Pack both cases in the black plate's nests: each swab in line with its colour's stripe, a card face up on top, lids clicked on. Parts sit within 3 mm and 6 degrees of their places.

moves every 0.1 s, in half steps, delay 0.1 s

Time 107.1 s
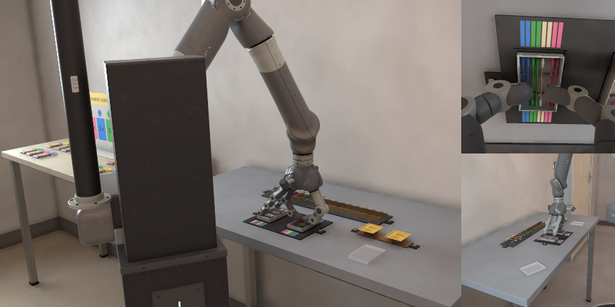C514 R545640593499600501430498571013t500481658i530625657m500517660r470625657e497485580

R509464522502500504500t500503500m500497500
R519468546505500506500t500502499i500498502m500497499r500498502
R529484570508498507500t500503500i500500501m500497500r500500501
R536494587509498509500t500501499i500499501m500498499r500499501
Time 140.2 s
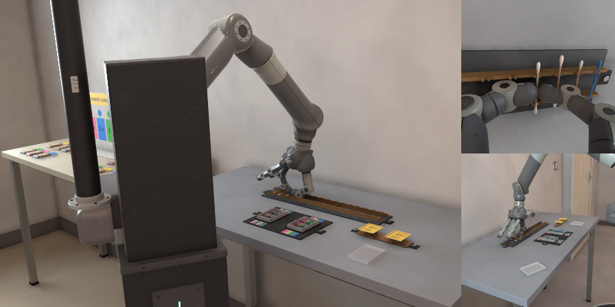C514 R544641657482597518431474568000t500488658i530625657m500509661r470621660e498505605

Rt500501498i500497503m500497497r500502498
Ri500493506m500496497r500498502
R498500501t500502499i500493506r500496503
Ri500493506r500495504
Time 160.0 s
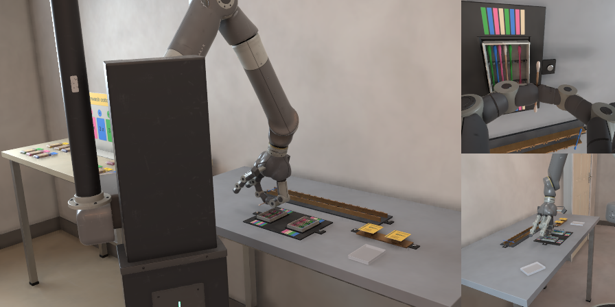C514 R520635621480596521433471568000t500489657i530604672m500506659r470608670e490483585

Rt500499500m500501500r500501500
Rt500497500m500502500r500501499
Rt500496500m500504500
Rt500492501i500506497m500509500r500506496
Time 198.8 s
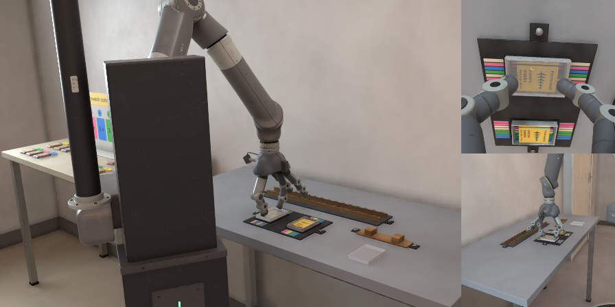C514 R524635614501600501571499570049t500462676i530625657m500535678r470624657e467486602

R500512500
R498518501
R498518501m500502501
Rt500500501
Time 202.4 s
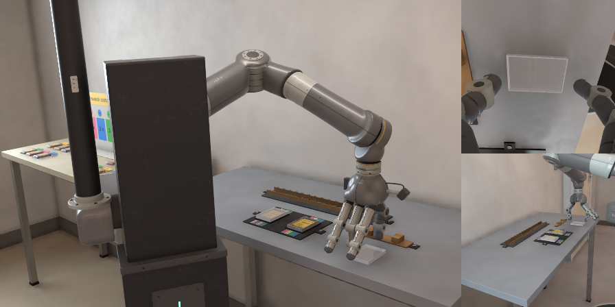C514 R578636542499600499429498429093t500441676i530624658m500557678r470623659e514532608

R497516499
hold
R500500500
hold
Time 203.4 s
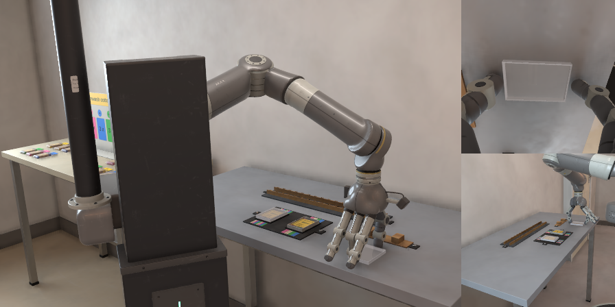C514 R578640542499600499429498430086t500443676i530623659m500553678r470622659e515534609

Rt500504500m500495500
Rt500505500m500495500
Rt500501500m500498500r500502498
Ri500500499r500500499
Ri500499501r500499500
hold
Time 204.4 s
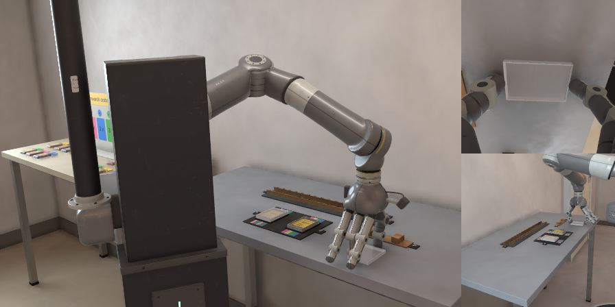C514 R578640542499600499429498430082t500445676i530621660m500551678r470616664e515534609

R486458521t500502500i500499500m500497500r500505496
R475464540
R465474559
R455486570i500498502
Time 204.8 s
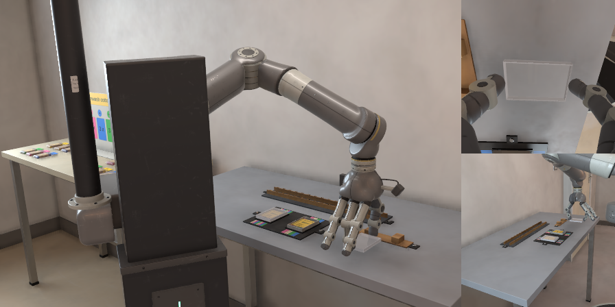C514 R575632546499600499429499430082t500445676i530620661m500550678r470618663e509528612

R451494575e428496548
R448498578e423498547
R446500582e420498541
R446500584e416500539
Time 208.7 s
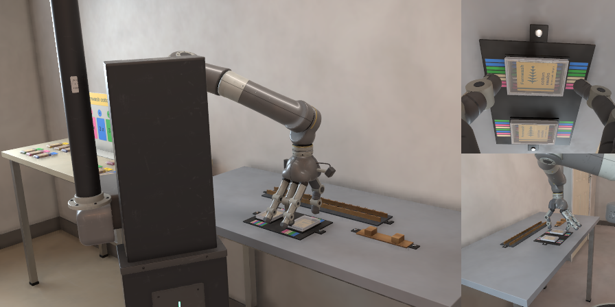C514 R545634593499600499429498430093t500441676i530623659m500557678r470623659e462530633

Rt500504500i500502498m500496500r500502498
Rt500512500m500489500
Rm500489500
Rt500511500m500488500
Rt500511500m500488500
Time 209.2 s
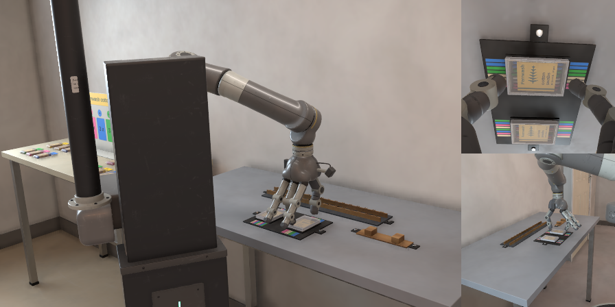C514 R545634593499600499429498430076t500449676i530622659m500549678r470622659e462530633

Rt500507500m500494500
Rt500510499i500501499m500485497r500501499
Rt500503500i500503497m500496500r500503497
Rt500507499i500502498m500490498r500502498
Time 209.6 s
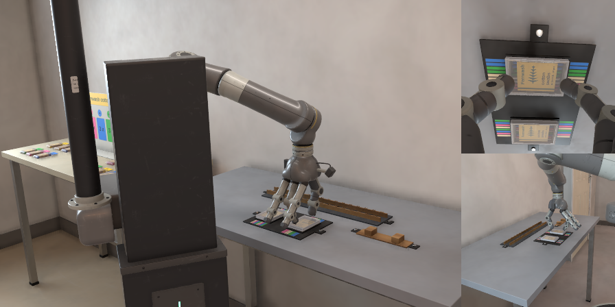C514 R545634593499600499429498430055t500458676i530622660m500537678r470622660e462530633

Rt500519495i500499500m500475492r500499500
Rt500501500i500505496m500503500r500505496
Ri500505496m500510503r500505496
Ri500505496r500505496
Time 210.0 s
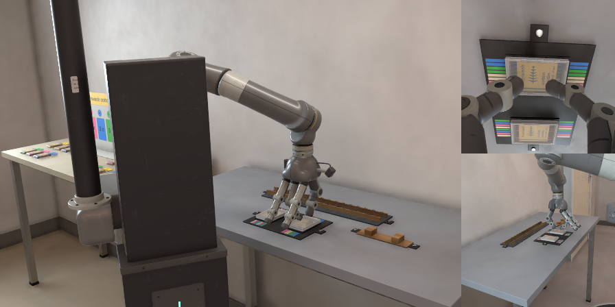C514 R545634593499600499429498430026t500470673i530618662m500519674r470619662e462530633

Ri500503497r500503497
R500502500
R500506500i500502498m500501500r500502498
R500510500i500504496
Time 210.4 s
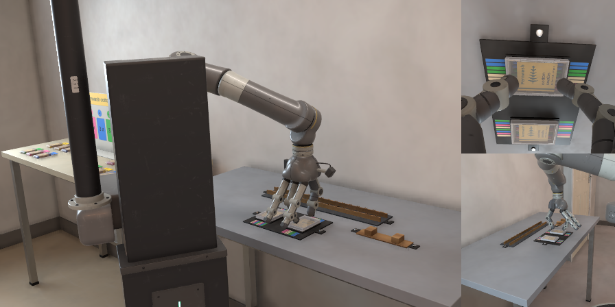C514 R545634593499600499429498430048t500463675i530622660m500535678r470622659e462530633

R500508500
hold
hold
R499510498t500499501
R499518498
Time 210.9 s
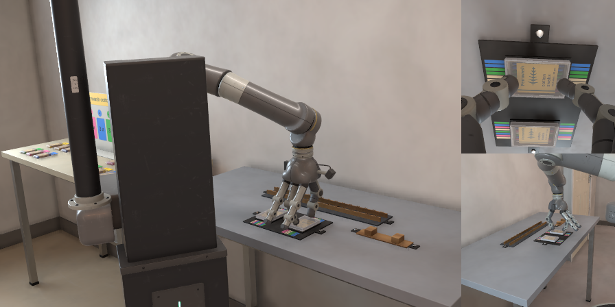C514 R545635593499600499429498430049t500463675i530622659m500535678r470623659e463531633

R499520498m500501500
hold
hold
R500486500t500496501m500503501
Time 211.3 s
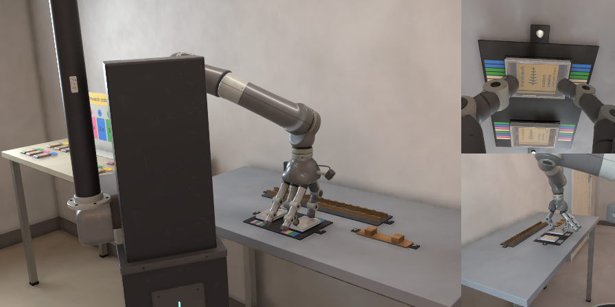C514 R545635593500600500429500430049t500463675i530622659m500536677r470623659e463531633

R498452501t500492501m500506501
R494416505500500500500t500486500m500513500
R489400510t500480500m500519500
R489412513t500476500m500524500
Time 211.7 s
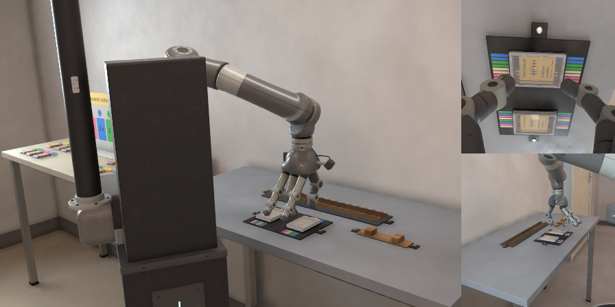C514 R545625593500600499429499430062t500456676i530622659m500542678r470623659e459524631

R489434514500500500500t500477500m500523500e469468487
R492464511t500484499
hold
Rm500502500
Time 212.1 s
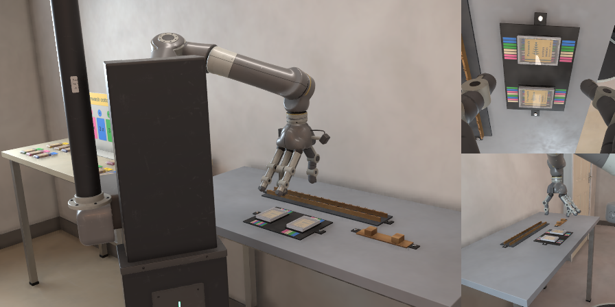C514 R542611596500600500429500430114t500431677i530622659m500568678r470623659e452516628

hold
hold
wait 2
R499500498
hold
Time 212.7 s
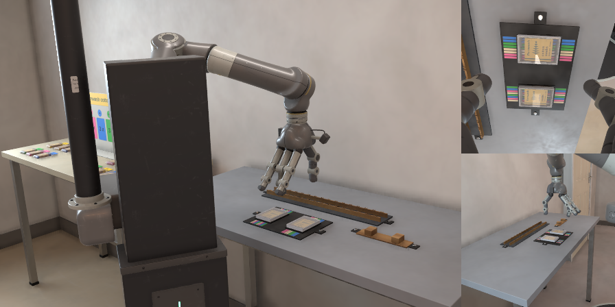C514 R542611596500600500429500430119t500428676i530622659m500571678r470623659e453516628

hold
hold
hold
hold
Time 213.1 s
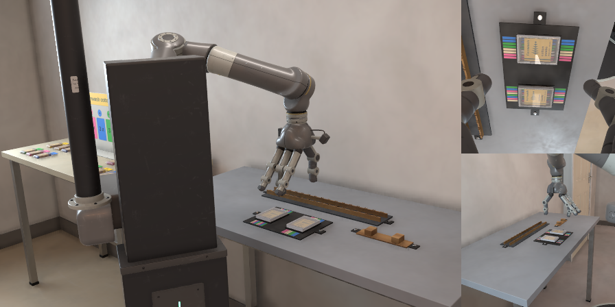C514 R542611596500600500429500430119t500428676i530622659m500571678r470623659e453516628

hold
hold
hold
hold
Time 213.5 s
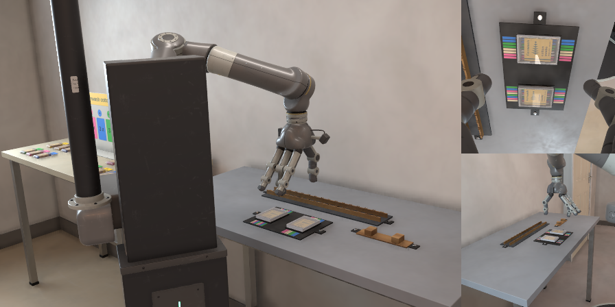C514 R542611596500600500429500430119t500428676i530622659m500571678r470623659e453516628

done
